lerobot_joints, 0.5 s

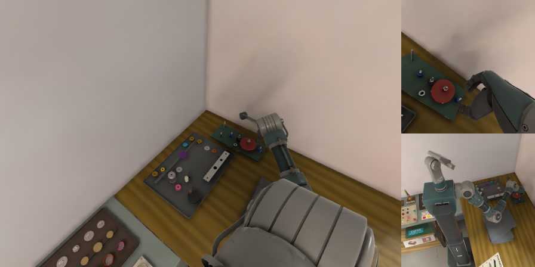R joints -16 30 46 96 9 -74 45, 284 -642 123, 3 0 -100, 19 -98 1, 37, tips 15 21 124, 24 73 126, 7 72 125, -10 40 66, -21 40 59. Torso joints 843. Base. Head -46 48. Camera 105 -63 763, 47 -48 -75, -72 -70 0
{"j1.pos": -16.4, "j2.pos": 29.6, "j3.pos": 45.6, "j4.pos": 95.9, "j5.pos": 8.6, "j6.pos": -74.3, "j7.pos": 44.6, "grip.pos": 38, "thumb_x.pos": 14.9, "thumb_y.pos": 20.9, "thumb_z.pos": 124.4, "index_x.pos": 23.8, "index_y.pos": 72.7, "index_z.pos": 125.6, "middle_x.pos": 6.6, "middle_y.pos": 72.5, "middle_z.pos": 125.4, "ring_x.pos": -9.6, "ring_y.pos": 39.9, "ring_z.pos": 65.9, "little_x.pos": -21.4, "little_y.pos": 39.6, "little_z.pos": 59.4, "t1.pos": 842.9, "forward.pos": 0.0, "left.pos": 0.0, "turn_left.pos": 0.0, "pan.pos": -45.7, "tilt.pos": 48.0}

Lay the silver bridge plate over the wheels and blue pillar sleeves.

{"j1.pos": -5.5, "j2.pos": 24.1, "j3.pos": 38.7, "j4.pos": 98.3, "j5.pos": -10.2, "j6.pos": -90.9, "j7.pos": 63.4, "grip.pos": 39, "thumb_x.pos": 15.0, "thumb_y.pos": 20.9, "thumb_z.pos": 124.3, "index_x.pos": 23.8, "index_y.pos": 73.5, "index_z.pos": 125.6, "middle_x.pos": 6.6, "middle_y.pos": 72.7, "middle_z.pos": 125.3, "ring_x.pos": -9.6, "ring_y.pos": 40.0, "ring_z.pos": 65.8, "little_x.pos": -21.3, "little_y.pos": 39.6, "little_z.pos": 58.7, "t1.pos": 842.9, "forward.pos": 0.0, "left.pos": 0.0, "turn_left.pos": 0.0, "pan.pos": -45.7, "tilt.pos": 48.0}
